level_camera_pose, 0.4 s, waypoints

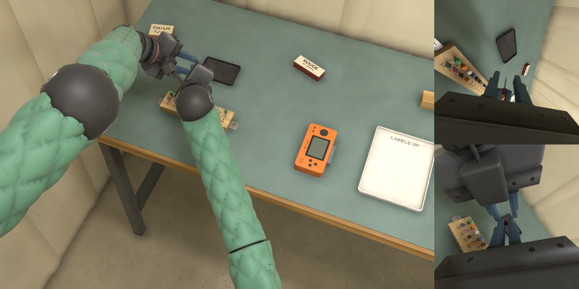R -91 1075 912, -8 46 88, 57 -71 42, 9. L -103 1085 942, 66 70 27, 57 -70 42, 30. Camera 1206, -2 84 54, 100 3 0
R477769478492546588557429542009 L474771485566570527557430542030

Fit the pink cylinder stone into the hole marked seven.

R477769478492547588557429542006 L468764483566570527557430542030
